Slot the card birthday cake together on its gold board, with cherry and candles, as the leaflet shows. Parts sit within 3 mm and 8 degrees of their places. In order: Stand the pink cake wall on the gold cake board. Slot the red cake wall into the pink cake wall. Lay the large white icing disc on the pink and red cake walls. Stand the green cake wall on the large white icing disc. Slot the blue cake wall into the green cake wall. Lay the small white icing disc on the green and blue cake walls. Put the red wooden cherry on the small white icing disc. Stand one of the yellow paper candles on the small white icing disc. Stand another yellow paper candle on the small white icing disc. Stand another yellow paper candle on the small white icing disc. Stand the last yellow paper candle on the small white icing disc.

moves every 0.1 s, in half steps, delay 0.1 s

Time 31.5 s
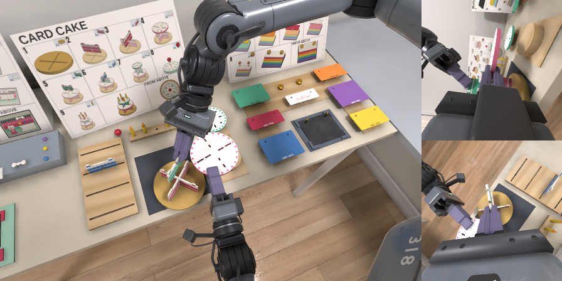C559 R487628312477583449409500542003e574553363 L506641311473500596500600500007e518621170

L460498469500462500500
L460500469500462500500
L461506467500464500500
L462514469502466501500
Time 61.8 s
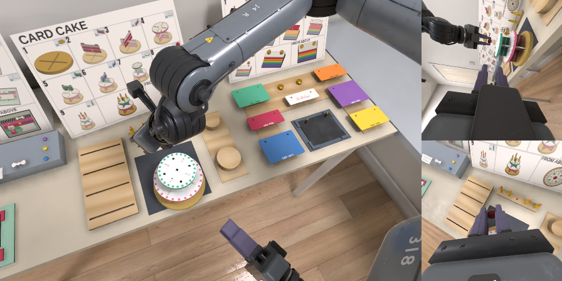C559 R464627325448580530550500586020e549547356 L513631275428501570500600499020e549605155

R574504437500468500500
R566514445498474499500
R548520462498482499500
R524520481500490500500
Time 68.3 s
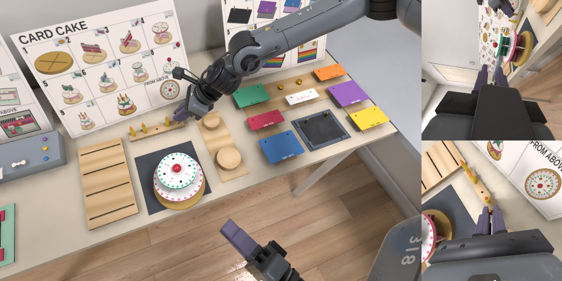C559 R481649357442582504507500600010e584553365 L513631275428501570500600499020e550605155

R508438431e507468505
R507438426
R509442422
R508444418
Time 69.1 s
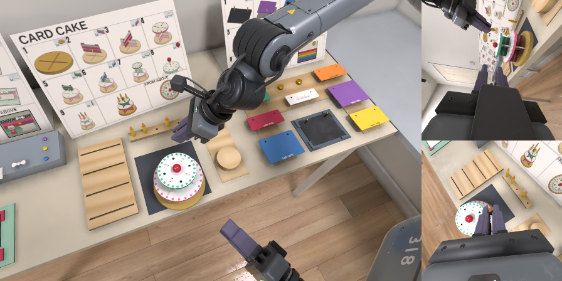C559 R485625326442581504507500600010e583543366 L513631275428501570500600499020e550605155

R509476410
R508502420
R507524434
R505532462
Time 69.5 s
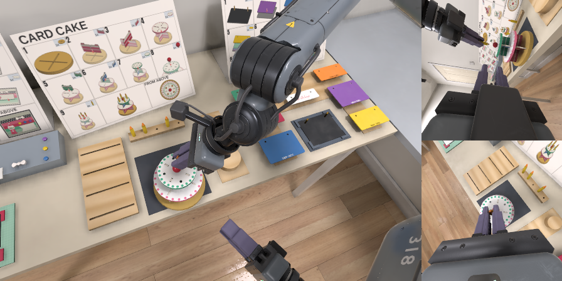C559 R487621305442581504507500600010e568540363 L513631275428501570500600499020e550605155

R504530484
R501522496
R500514500
R500506500
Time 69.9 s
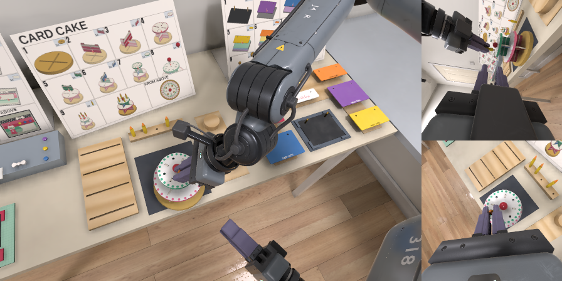C559 R487627301442582504507500600010e564545362 L513631275428501570500600499020e550605155

R500502500
hold
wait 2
R500504500
R498508499
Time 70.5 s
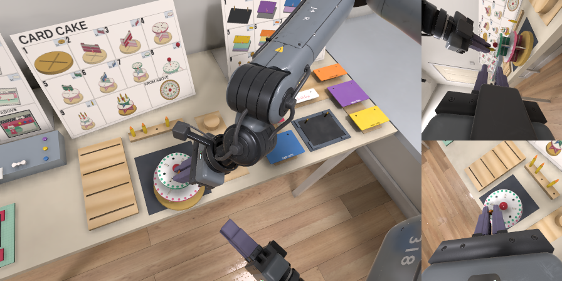C559 R487627301442582504507500600010e564546362 L513631275428501570500600499020e550605155

R498510499
R499510502
R499512502
R500510500
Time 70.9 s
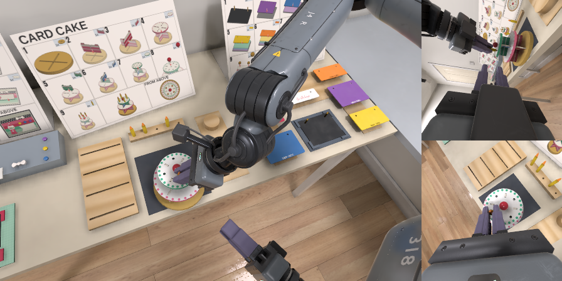C559 R487630301442582504507500600010e564548362 L513631275428501570500600499020e550605155

R500506500
hold
hold
R500500500501500498514
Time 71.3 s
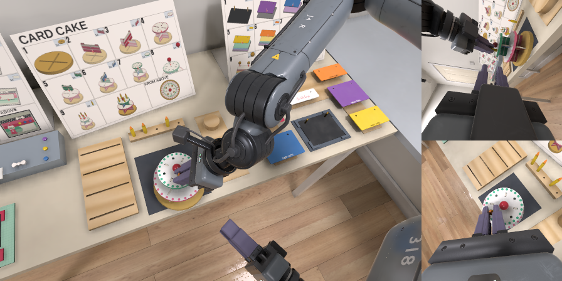C559 R487631301442582504507500600010e565549362 L513631275428501570500600499020e550605155

R500500500503500499508
hold
hold
R501498498
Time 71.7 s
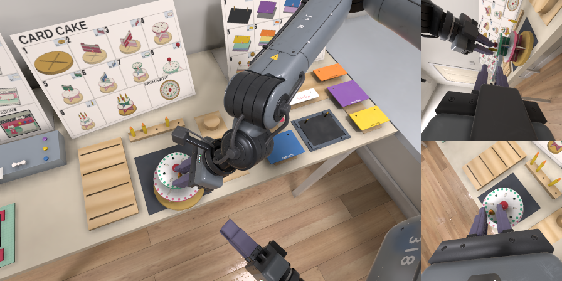C559 R487631301443582505507499600023e563548361 L513631275428501570500600499020e550605155

R501486498
R500472500
R499458502498500499504e496464501
R497450508498500499515
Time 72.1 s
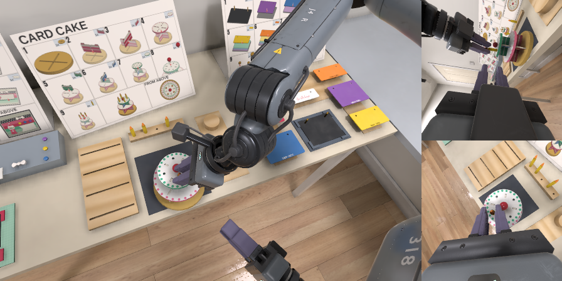C559 R487627301443582504507500600018e563546362 L513631275428501570500600499020e550605155

R489454536500500500506
R482468568
R478492592
R472514601
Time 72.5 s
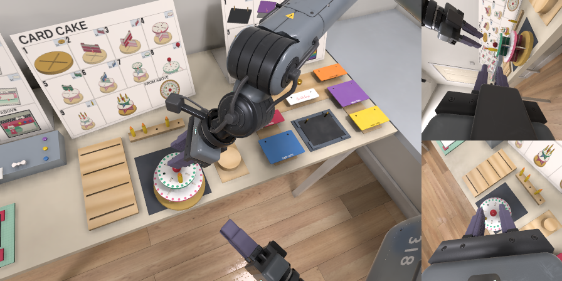C559 R484618311443582504507500600032e569539364 L513631275428501570500600499020e550605155

R472528601e550514509
R473534599e536514507
R475542599e523516502
R476548596e512516502
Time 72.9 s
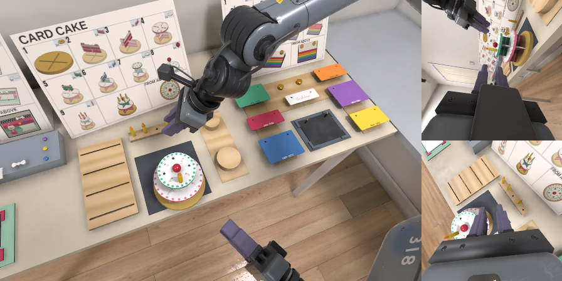C559 R478625334443582504507500600024e580542365 L513631275428501570500600499020e550605155

R476556589501500503500e499524497
R478562579e492528497
R485564560
R490558539
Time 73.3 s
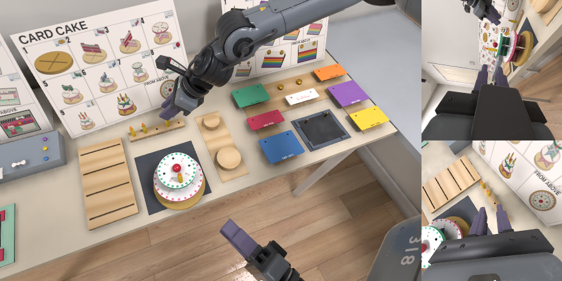C559 R473638353442581504507500600024e580547365 L513631275428501570500600499020e550605155

R495540520
R498524506
hold
hold
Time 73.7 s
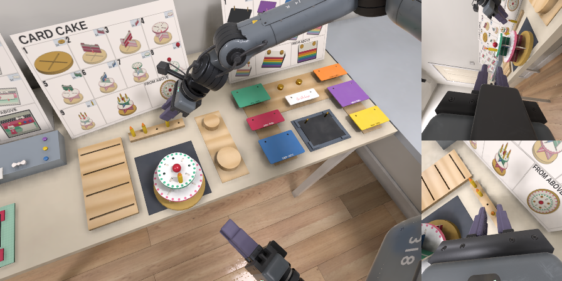C559 R472645357442581504507500600024e578551364 L513631275428501570500600499020e550605155

hold
R500518500
R500536500
R501538498
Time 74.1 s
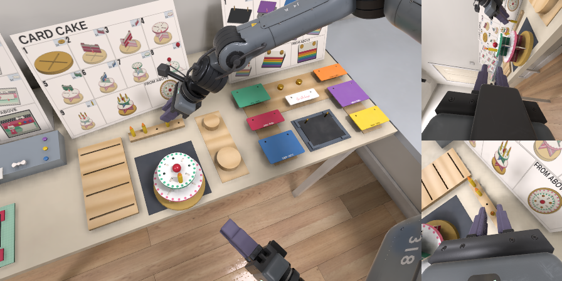C559 R472648357442581504507500600024e577552364 L513631275428501570500600499020e550605155

R501530498
R500524500
R500518500
R500510500
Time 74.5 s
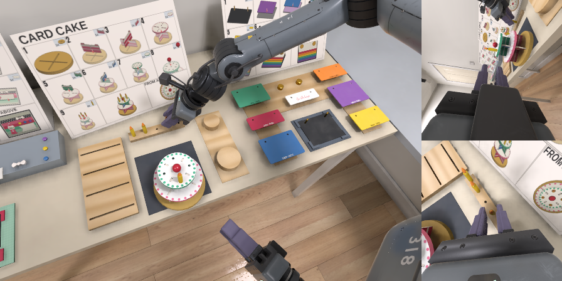C559 R472655357442581504507500600024e576556363 L513631275428501570500600499020e550605155

R500504500
hold
R500500500500500500476
hold
hold
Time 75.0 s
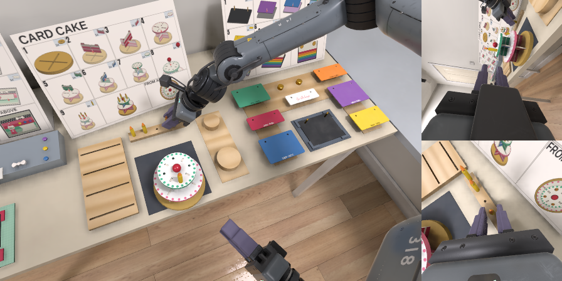C559 R472656357442581504507500600024e575557363 L513631275428501570500600499020e550605155

hold
hold
hold
R500498500
R500488500
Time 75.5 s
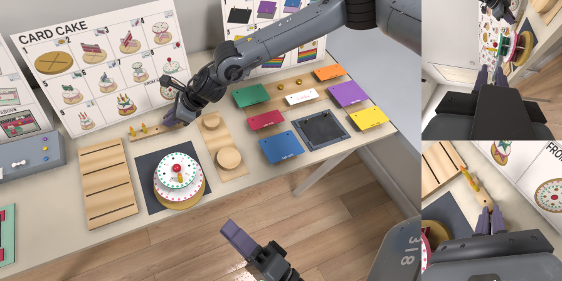C559 R472656357442581504507500600010e575557363 L513631275428501570500600499020e550605155

R499476497
R502462482
R503450461
R506442441498500499500e506468506
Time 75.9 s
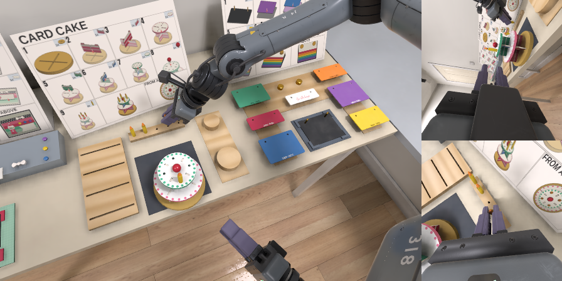C559 R472650355442581504507500600010e577555364 L513631275428501570500600499020e550605155

R506438424
R507438415
R508440414
R508444412
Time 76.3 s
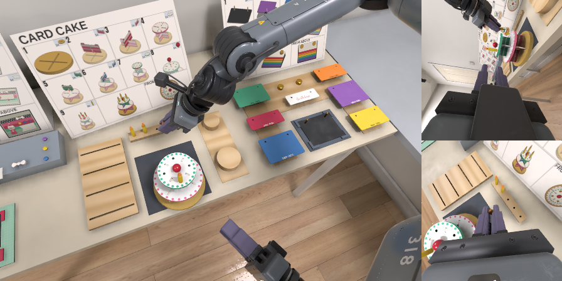C559 R474637339442581504507500600010e578549365 L513631275428501570500600499020e550605155

R507450409
R507456405
R508466407
R506492424e445494487
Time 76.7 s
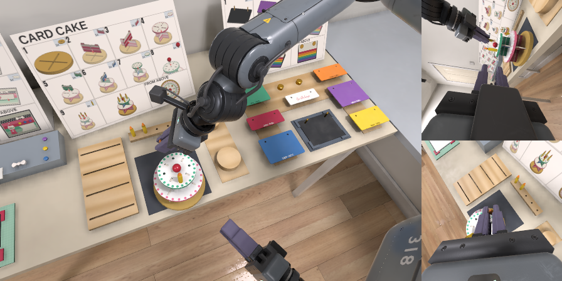C559 R476624316442581504507500600010e571545364 L513631275428501570500600499020e550605155

R506514443
R503520469
R502518488
hold
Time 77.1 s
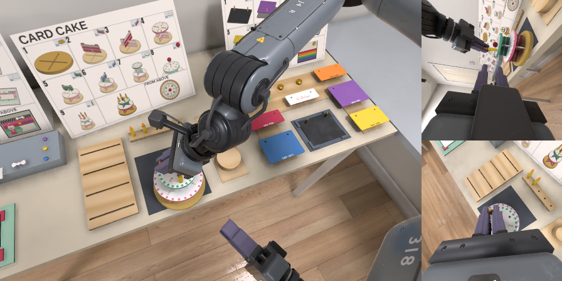C559 R477627306442581504507500600010e561545361 L513631275428501570500600499020e550605155

hold
hold
R499502502
R499506502
R500510500
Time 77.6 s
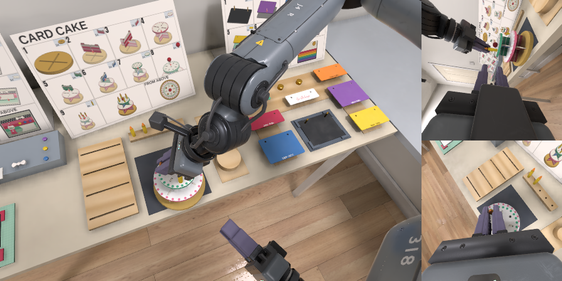C559 R477628306442581504507500600010e562546361 L513631275428501570500600499020e550605155

R500512500
R500512500
R502512501
R502508501
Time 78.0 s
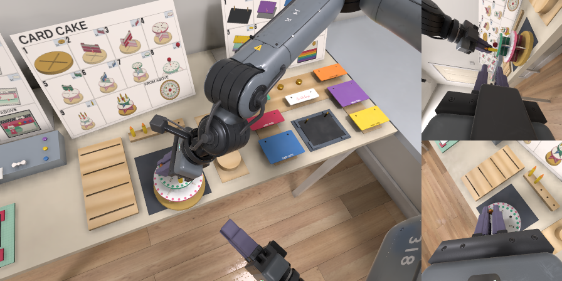C559 R477630306442581504507500600010e562548361 L513631275428501570500600499020e550605155

R500504500
hold
hold
R500500500502500501514
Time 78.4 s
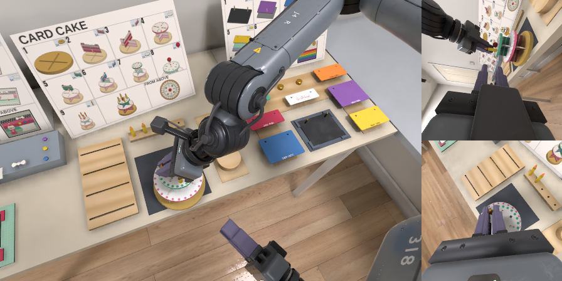C559 R477631306442581504507500600010e562549361 L513631275428501570500600499020e550605155

R500500500502500501508
hold
hold
hold
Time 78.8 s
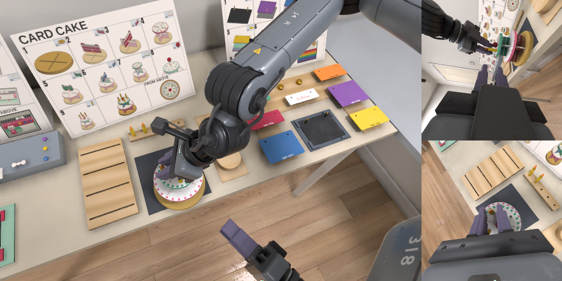C559 R477631306442581504507500600024e562549361 L513631275428501570500600499020e550605155

hold
R500498500
R500488500
R500474500
R500458500
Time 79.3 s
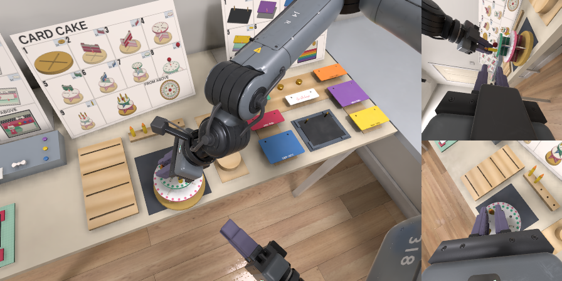C559 R477630306442581504507499600018e562548361 L513631275428501570500600499020e550605155

R499448504500500500506
R486454527
R472468554e521472507
R465492574e526484509
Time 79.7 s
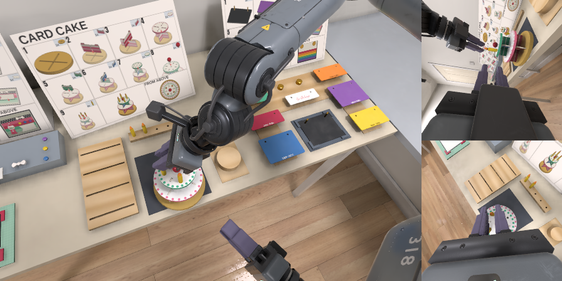C559 R476620308441581504507500600023e563542362 L513631275428501570500600499020e550605155

R459512585
R459530585
R460538583499500502500
R460544581
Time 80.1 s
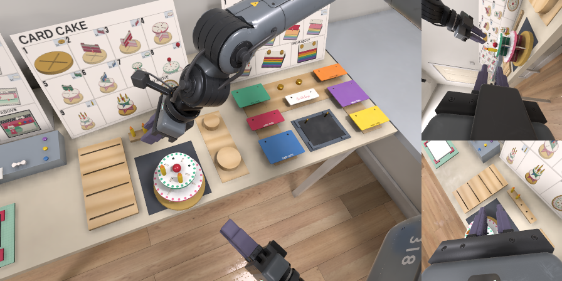C559 R467622326442581504507500600024e567542363 L513631275428501570500600499020e550605155

R463550578
R466558571
R470564561
R478562543499500502500
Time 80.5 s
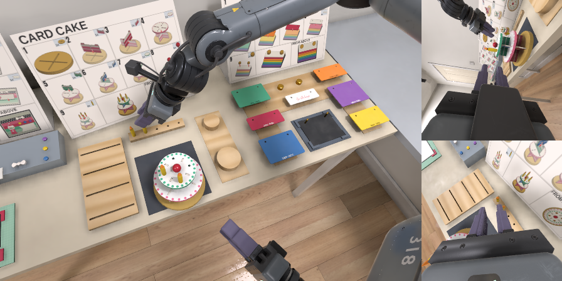C559 R459633343441581504507500600024e566548362 L513631275428501570500600499020e550605155

R487554525
R495538513
R499520504
R499508502502500501500
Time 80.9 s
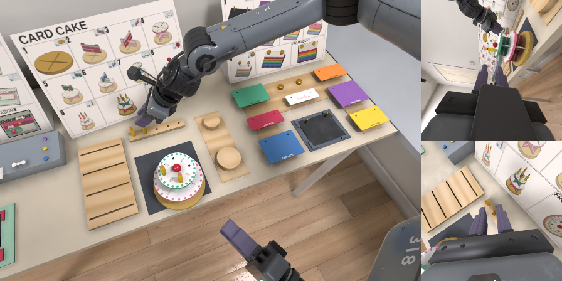C559 R455644350441581503506500600024e563554360 L513631275428501570500600499020e550605155

hold
R501502498
hold
hold
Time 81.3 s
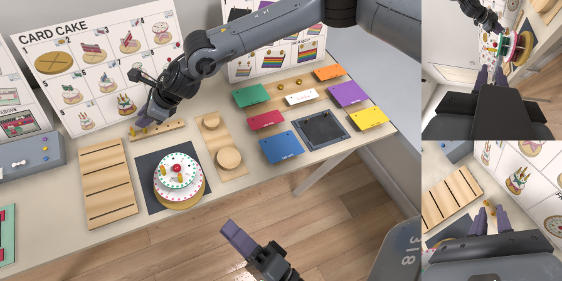C559 R455645350441580504506500600024e563555360 L513631275428501570500600499020e550605155

hold
R500516500
R500534500e489512494
R501538498
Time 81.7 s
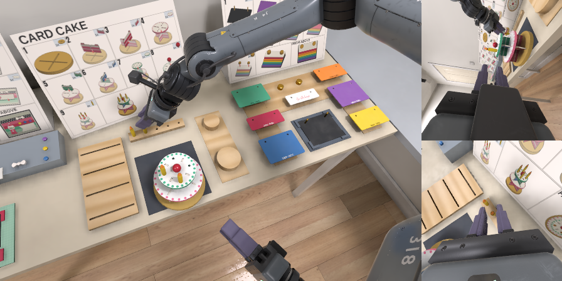C559 R456648350441580504506500600024e563556360 L513631275428501570500600499020e550605155

R498528499
R500524500
R500520500
R500512500
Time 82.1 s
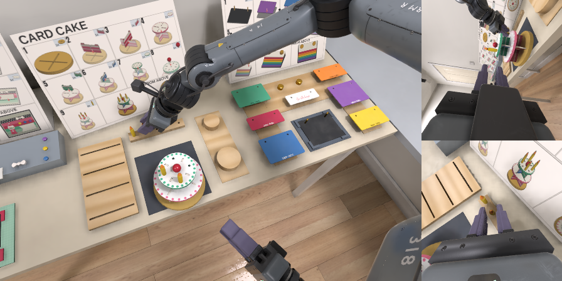C559 R455655350441580504506500600024e561559358 L513631275428501570500600499020e550605155

hold
hold
R500498500500500500476
hold
hold
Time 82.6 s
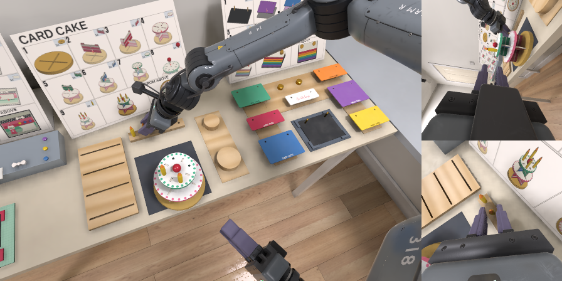C559 R455655350441580504506500600024e560560358 L513631275428501570500600499020e550605155

R500500500
hold
hold
R500498500
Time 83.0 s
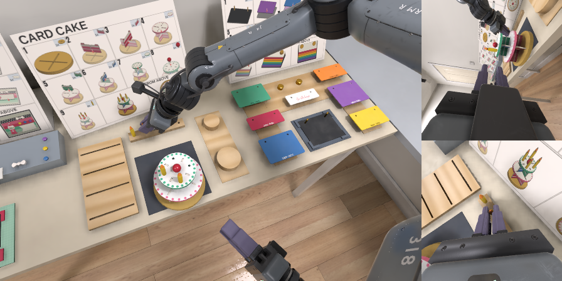C559 R455655350441580504506500600010e560560358 L513631275428501570500600499020e550605155

R500488500
R501476496
R514462486
R529450472
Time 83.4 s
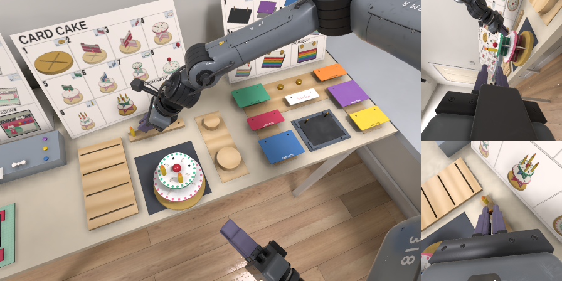C559 R456652349441580504506500600010e561558359 L513631275428501570500600499020e550605155

R544444454
R553438442
R559438436
R560440434498500499500e538468512
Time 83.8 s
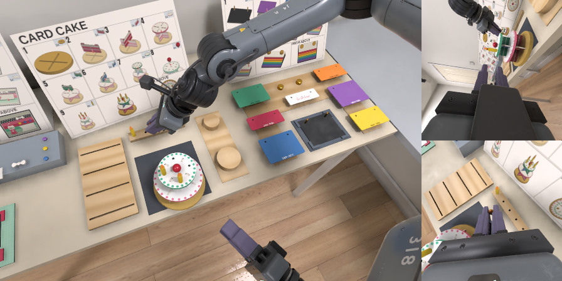C559 R466638339440580504506499600010e570552363 L513631275428501570500600499020e549605155

R563446431e533468510
R565450430
R568458429
R565468430
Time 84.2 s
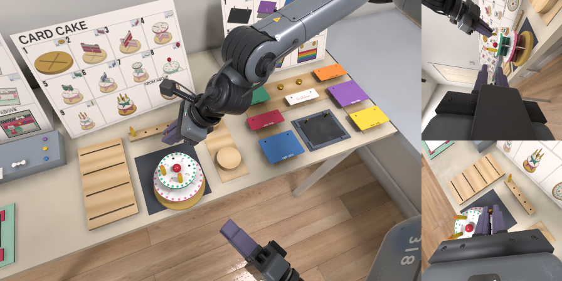C559 R480626324440580504507500600010e578546365 L513631275428501570500600499020e549605155

R554492439
R540514455
R522522474
R510518491
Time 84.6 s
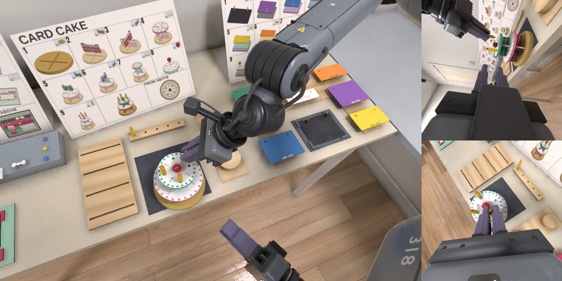C559 R491626312441580504507500600010e581546365 L513631275428501570500600499020e550605155

R503510499
hold
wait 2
R500504500e496496499
R500508500
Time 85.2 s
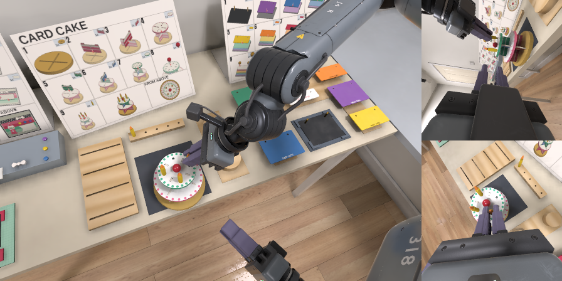C559 R492627311441580504506500600010e581548365 L513631275428501570500600499020e550605155

R499510502
R500512500
R500510500
R500510500
